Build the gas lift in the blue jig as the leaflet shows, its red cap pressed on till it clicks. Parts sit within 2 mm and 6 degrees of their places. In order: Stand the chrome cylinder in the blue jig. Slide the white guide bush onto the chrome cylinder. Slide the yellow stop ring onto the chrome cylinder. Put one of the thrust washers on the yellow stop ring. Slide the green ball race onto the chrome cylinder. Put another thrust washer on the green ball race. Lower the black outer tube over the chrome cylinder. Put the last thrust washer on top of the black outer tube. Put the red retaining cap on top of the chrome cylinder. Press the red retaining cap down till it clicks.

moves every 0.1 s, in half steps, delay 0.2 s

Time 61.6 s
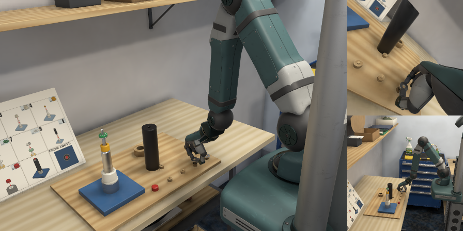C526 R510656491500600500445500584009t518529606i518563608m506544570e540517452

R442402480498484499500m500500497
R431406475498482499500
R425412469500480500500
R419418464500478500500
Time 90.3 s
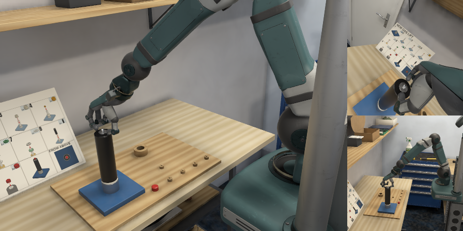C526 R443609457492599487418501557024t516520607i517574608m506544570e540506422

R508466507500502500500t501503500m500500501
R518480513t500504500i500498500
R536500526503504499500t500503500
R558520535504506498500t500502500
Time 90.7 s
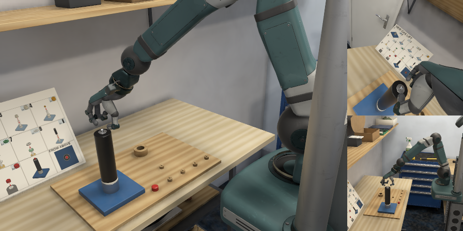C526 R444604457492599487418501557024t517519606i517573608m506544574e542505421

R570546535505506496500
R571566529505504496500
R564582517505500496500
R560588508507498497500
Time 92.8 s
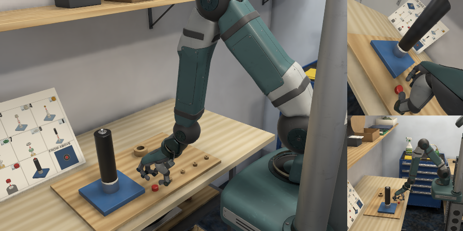C526 R477657459500600500414500551020t517522606i517572608m506544574e522519437

Rt500500501i500501501m500500501
R500504500i500501500
hold
hold
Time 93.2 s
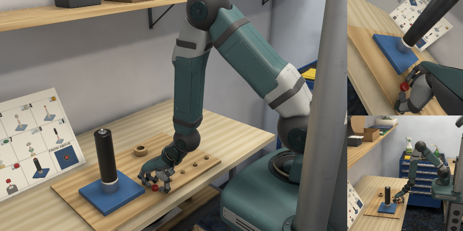C526 R477663460500600500414500551018t516523606i517570608m506543574e518524440

Rt501505499i501495500
hold
hold
Rt500502500i500495500
Ri500495500
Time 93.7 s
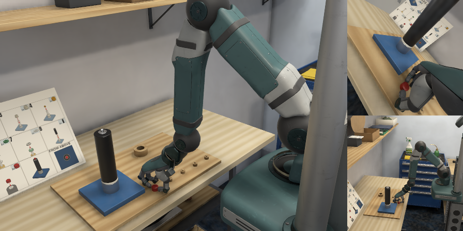C526 R477663459500600500414500551013t517527606i518567607m506544574e517524440

Rt500501500i500495500
Rt501503500i501495500
Rt500500499i500499500
Rt500502499i500498499m500500498
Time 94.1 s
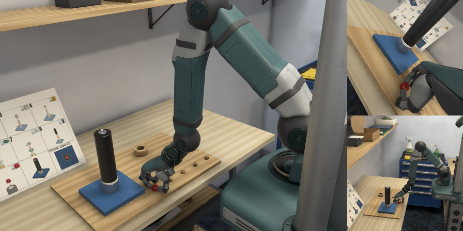C526 R477663459500600500414500551009t517528606i518562608m506544574e517524440

Rt500504498i501496497m500500497
R500486500m500500497
R500456500t500506498i501494497m500500497
R495426501t500505498m500500497
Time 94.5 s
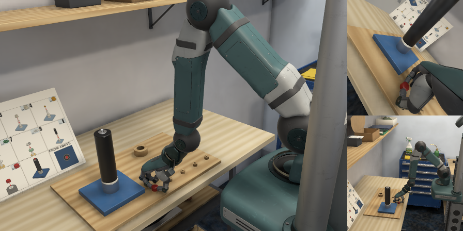C526 R477663459500600500414500551008t517530606i518562608m506544572e517524440

R488404505m500500497
R480394509m500500497
R475390511500498500500
R469392509i501493497m500500497
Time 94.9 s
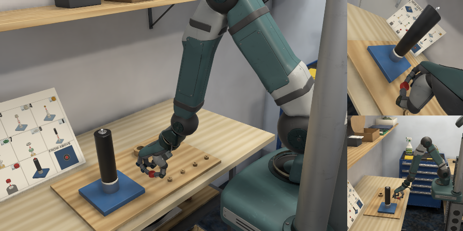C526 R475647460500600500414500551007t518530606i518562608m506544569e528514433

R464394506500496500500
R456398504498496499500m500500497
R450400503498494499500
R443406499500492500500
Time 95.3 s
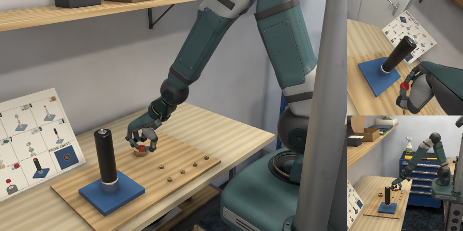C526 R469625462500600500413500549007t518530606i518562608m506544565e543505424

R432414492500492500500m500501498
R425430486500490500500
R420450478500488500500
R431474475500488500500
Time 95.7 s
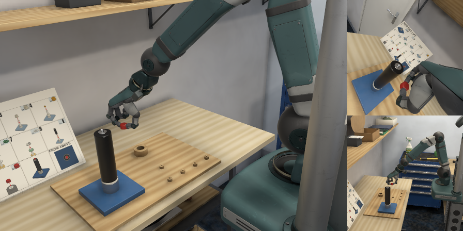C526 R456606461500600500411500545008t518531606i518562608m506545563e549503419

R451494478499492502500
R470504484499496502500
hold
hold
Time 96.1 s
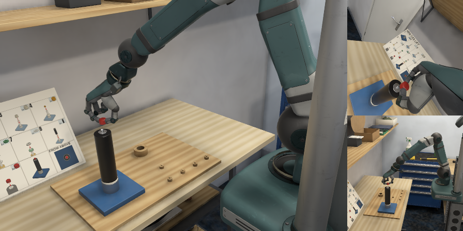C526 R444602457501600500408501539008t518531606i518562608m506545562e543505420

hold
hold
hold
R500514500501500503500
R503526499
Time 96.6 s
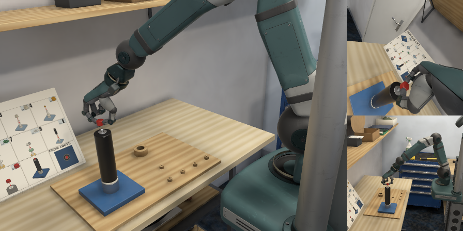C526 R443602457500600500408500538008t518531606i518562608m506545562e542505420

R503530499
R502524501
hold
R500504500
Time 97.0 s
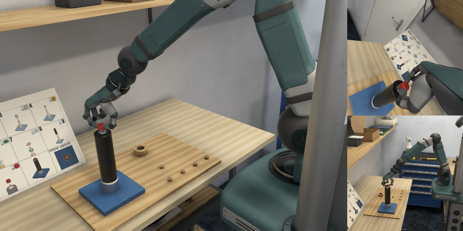C526 R443606457499600500408499538008t518531606i518562608m506545562e540506421

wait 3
Rt500503499i501494498
Rt500501499i500498499
Rt500499500i500501500
Rt500496500i500503500
Rt499494500i499505500
Rt499493499i499509499m500499505
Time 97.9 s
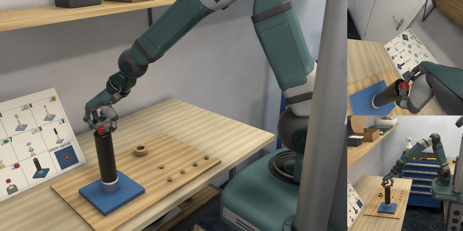C526 R443608457499600500408499538008t518530606i518563608m506545562e540506421

Rt499495500i499507499m500498507
Ri500503500m500499509
R500496500m500500506
R500478500m500500505
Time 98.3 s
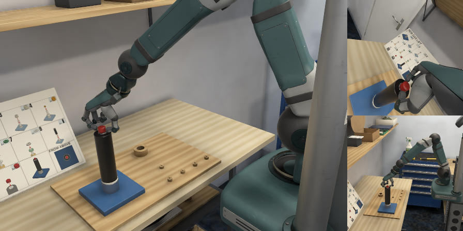C526 R443608457499600500408499538019t517523606i517571607m506544566e540506421

R502460501501502503500
R503460499500506512500
R505472499500508519500
R505480499501510522500
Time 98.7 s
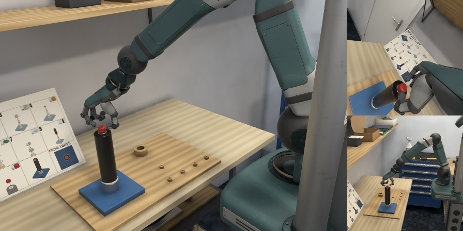C526 R443604457498600500408498539020t516522606i517571608m506543574e542505420

R505482499500510523500
R505484499500508519500
R503486499501506514500
R500494500500502507500
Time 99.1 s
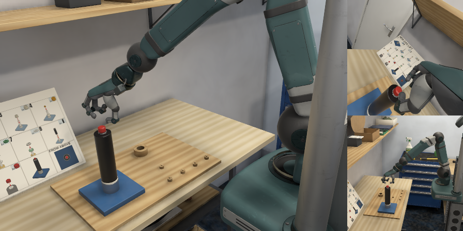C526 R444599456484599501412485544020t516522606i517571608m506543574e548503418

R500498500
hold
hold
Rt504502501i499503502m500500501
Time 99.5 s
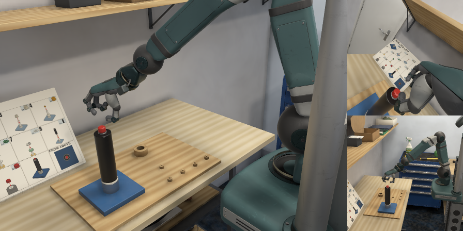C526 R444597456478597502414479546020t516522606i517571608m506543574e550503417

Rt526515503i499520508m499503517
Rt544534497i501541507m497528545
Rt545552483i505557494m497580544
Rt524560470i508546486m499599514
Rt498551468i509530483m501582482
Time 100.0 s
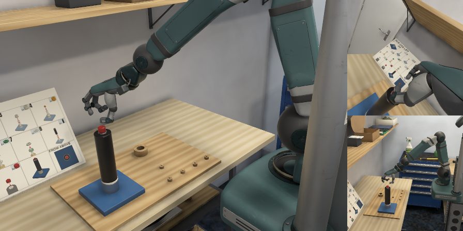C526 R444597456478597502414480546019t541535610i516592616m505546595e550503417

Rt489531480i506511492
Rt491512492i502499501m500510491
Rt497495505i494476519m499481513
Rt492478513i491446527m499432520
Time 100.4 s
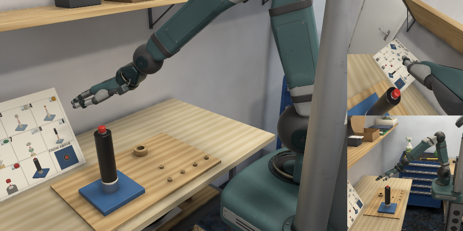C526 R444597456478597502414480546032t563599576i525641600m504650606e550503417

Rt482465513i492421520m501402488
Rt469456502i498432506m503420459
Rt472465495i501458497m501460452
Rt481477493
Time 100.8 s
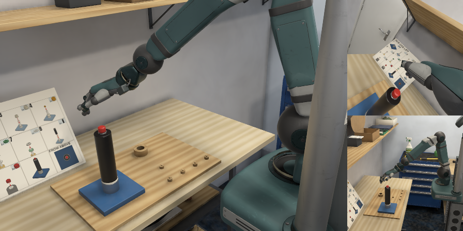C526 R444597456478597502414480546000t552582588i516590628m504583623e550503417

Rt492490496m501498491
Rt496497498i500498500
R500504500t498498499i500498499
R500512500t498498499m500500499
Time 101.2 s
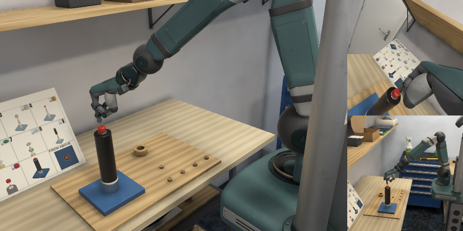C526 R444597456478597502414480546000t524546583i517550625m506544575e550503417

R500518500i500499500
R500520500t499500498i500502501
R500520500t499501499i500502501
R500520500
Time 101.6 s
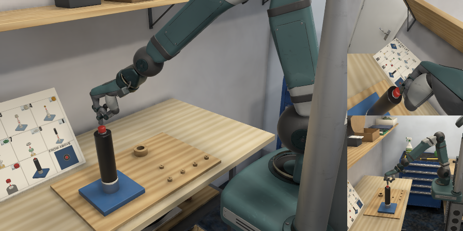C526 R444599456478597502414479546000t522543582i517546624m506544574e549503418

R502524501
R502530501
R502532501
Ri499501500
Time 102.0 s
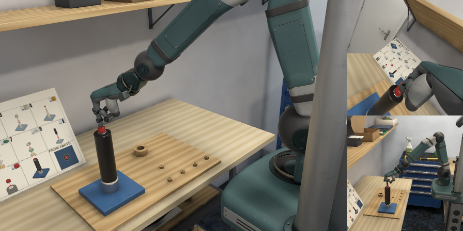C526 R444601456476597502414478546000t521544581i518547624m506544574e547503418

R502530501498500496500
Ri499502501
R503530499
R503520499
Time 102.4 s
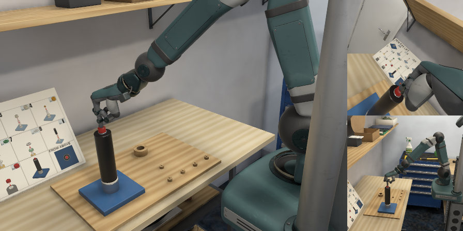C526 R443601456475597502414477546000t521544581i517546624m506544574e547504418

R502504501
R502480501
R502454501
R515434495i500499500
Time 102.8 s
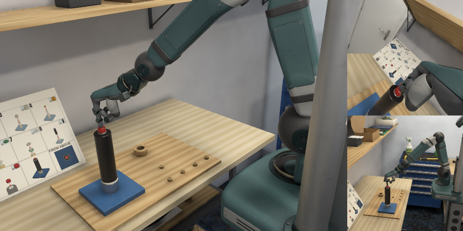C526 R444601456476597502414478546000t521544581i517548625m506544574e548503418

R539432486
R563444477
R575460472
R569474474500500500500
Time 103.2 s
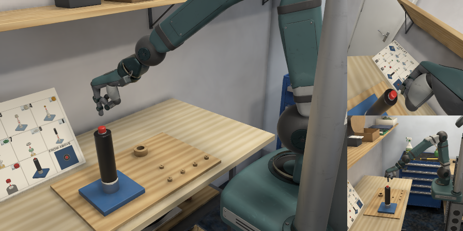C526 R447590455477597502414479547000t521544581i517548625m506544574e557502414

R553484481
R532490489
R515496495
hold
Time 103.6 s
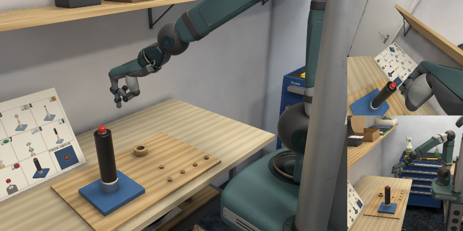C526 R461583450477597502414478547000t521544581i517547624m506544574e573501407

hold
hold
Rt500500502i500504501m500500501
Rt499499516i498517504m499500512
Rt497482537i499536504m498511532
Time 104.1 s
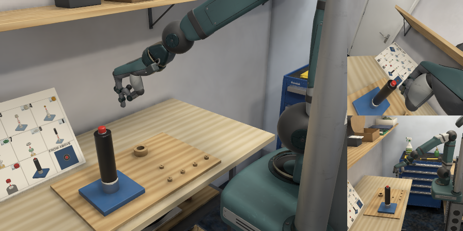C526 R462583449477597502414479547000t521544581i517547624m506544574e575501407

Rt495454541i501551500m498541547
Rt496449526i504542496m499554538
Rt497462507i505525496m500545518
Rt499481497i503512497m500524502
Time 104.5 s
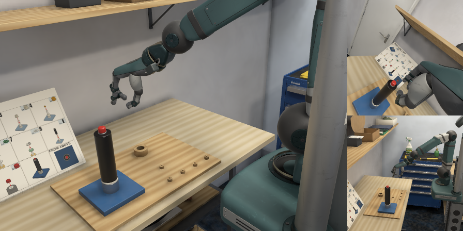C526 R462583449477597502414479547045t517517624i517588628m504566617e575501407

Rm500514499
hold
Rm500505500
hold
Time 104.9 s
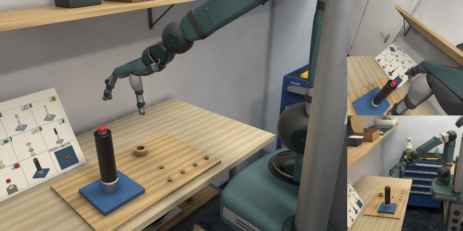C526 R462583449477597502414479547096t515489623i521605625m504604625e575501407

hold
hold
hold
hold
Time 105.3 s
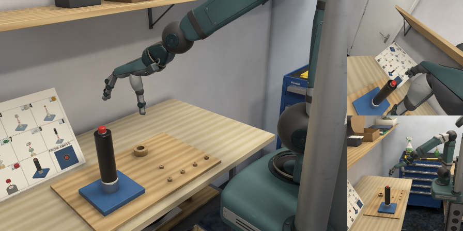C526 R462583449477597502414479547096t515488623i521605624m504607625e575501407

hold
hold
hold
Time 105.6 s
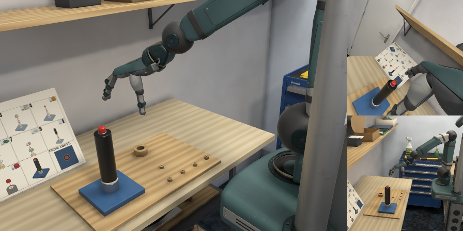C526 R462583449477597502414479547096t515488623i521605624m504607625e575501407

hold
hold
hold
hold
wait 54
done
